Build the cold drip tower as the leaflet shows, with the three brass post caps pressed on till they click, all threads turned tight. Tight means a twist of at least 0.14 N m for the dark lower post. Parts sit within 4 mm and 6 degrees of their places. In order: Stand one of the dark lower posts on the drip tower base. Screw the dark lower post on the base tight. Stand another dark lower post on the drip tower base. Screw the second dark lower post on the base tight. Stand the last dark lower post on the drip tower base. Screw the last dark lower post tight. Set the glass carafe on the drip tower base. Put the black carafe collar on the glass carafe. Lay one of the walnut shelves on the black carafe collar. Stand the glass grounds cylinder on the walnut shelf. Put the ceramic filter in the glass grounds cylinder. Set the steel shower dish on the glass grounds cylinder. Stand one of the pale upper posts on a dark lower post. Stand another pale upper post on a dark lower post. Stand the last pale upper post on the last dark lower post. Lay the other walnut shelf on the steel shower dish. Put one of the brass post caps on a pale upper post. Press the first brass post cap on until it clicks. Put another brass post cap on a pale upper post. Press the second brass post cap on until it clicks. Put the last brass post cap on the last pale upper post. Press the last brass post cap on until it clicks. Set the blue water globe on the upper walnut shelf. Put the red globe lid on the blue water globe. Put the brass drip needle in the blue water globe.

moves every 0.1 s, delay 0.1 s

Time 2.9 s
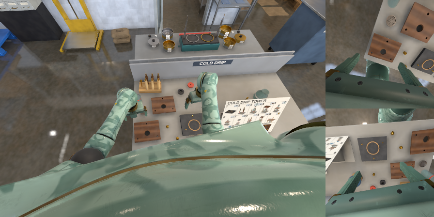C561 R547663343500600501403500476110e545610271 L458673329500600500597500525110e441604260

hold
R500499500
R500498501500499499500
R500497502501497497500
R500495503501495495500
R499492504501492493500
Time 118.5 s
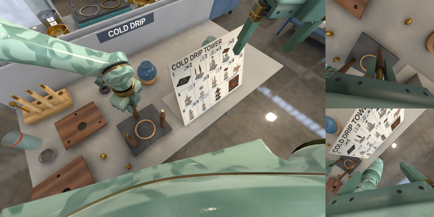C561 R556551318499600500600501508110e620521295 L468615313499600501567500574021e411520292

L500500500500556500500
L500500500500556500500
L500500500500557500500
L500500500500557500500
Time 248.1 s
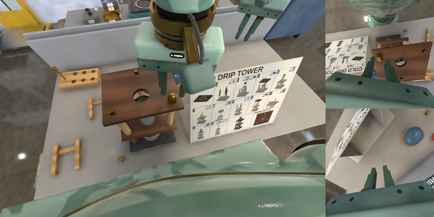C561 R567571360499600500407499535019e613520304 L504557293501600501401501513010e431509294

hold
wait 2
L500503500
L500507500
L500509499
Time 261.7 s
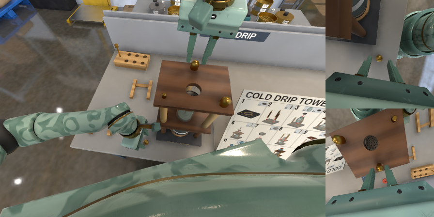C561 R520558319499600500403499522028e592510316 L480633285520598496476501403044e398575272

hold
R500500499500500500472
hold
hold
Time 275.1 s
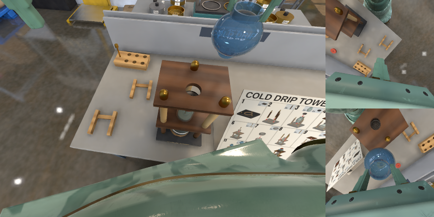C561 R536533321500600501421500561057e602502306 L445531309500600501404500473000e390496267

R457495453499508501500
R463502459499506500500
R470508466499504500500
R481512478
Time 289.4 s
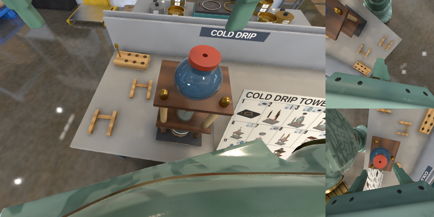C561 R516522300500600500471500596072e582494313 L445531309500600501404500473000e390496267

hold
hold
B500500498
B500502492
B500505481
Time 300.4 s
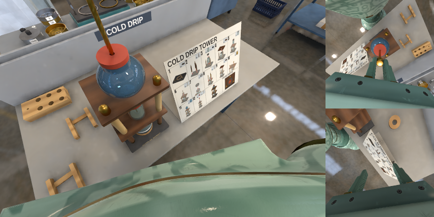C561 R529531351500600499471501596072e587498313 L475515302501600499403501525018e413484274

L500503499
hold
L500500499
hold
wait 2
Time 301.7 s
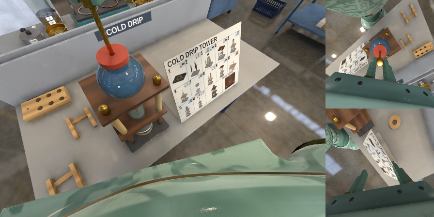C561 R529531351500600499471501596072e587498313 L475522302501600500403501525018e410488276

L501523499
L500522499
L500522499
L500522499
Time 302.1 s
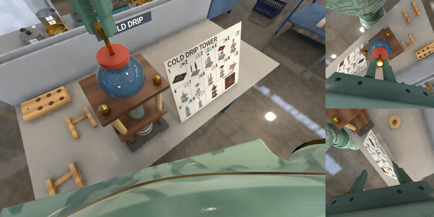C561 R529531351500600499471501596072e587498313 L475532302501600499403501525018e408494279

L500519499
L500515499500500501500
L500509499
L500503499500500500500
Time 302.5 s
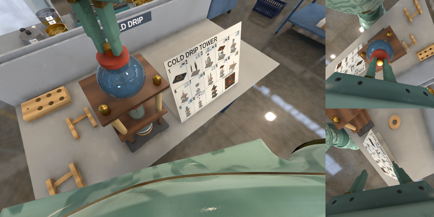C561 R529531351500600499471501596072e587498313 L475538302500600499403500525018e407497281

L500500499
hold
L500500499500500500514
hold
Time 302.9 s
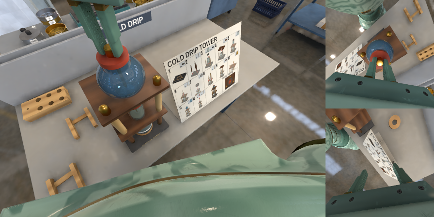C561 R529531351500600499471501596072e587498313 L475539302500600499403500525030e407498281

hold
hold
L500497500
L501488500
L499477500
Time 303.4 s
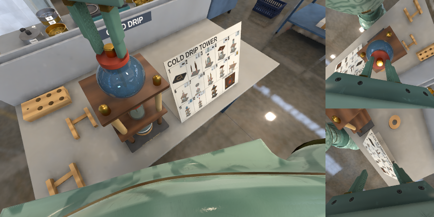C561 R529531351500600499471501596072e587498313 L475538302500600499403500525032e407496281

L491469501
L479466504
L462473509
L447483513
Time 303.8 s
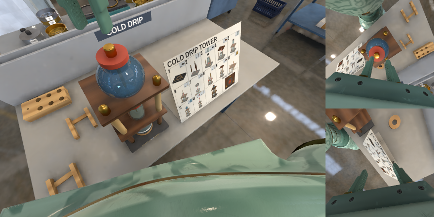C561 R529531351500600499471501596072e587498313 L468525304500600500403500525032e403489273

L439493515
L437501515501500501500
L437508515
L438511515
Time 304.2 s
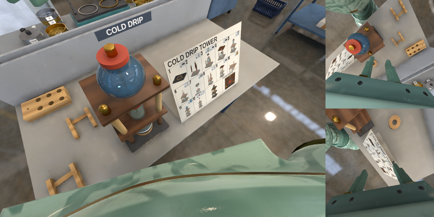C561 R529531351500600499471501596072e587498313 L443523310500600500403500525032e390491263

L438513515
L439514515
L445513513501500501500
L453510511
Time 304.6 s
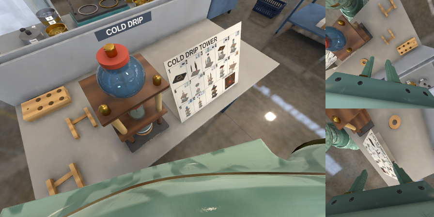C561 R529531351500600499471501596072e587498313 L416528316500600500403500525032e382495256

L465506508
L478502505
L489501503
hold
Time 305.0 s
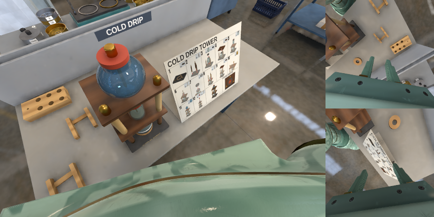C561 R529531351500600499471501596072e587498313 L403531320500600501403500525032e380497254

hold
hold
hold
hold
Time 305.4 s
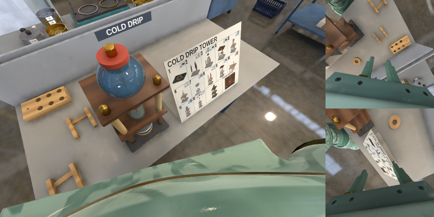C561 R529531351500600499471501596072e587498313 L403531320500600501403499525032e380497254

L500499499
hold
hold
hold
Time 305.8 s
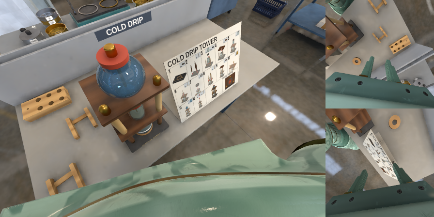C561 R529531351500600499471501596072e587498313 L403531320499600501403499525032e380497254

done
